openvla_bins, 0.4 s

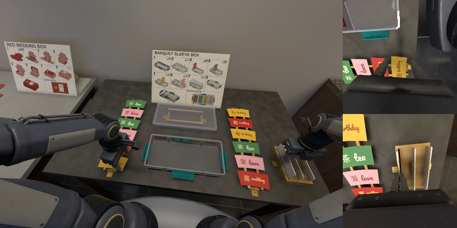R 483 183 618, 1 65 76, 99 9 -9, 2. L -198 184 603, 0 66 75, -27 73 -63, 62. Base. Camera 655, 0 -65 -76

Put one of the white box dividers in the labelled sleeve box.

61 106 112 128 128 128 0 128 128 128 128 128 128 145 128 128 128
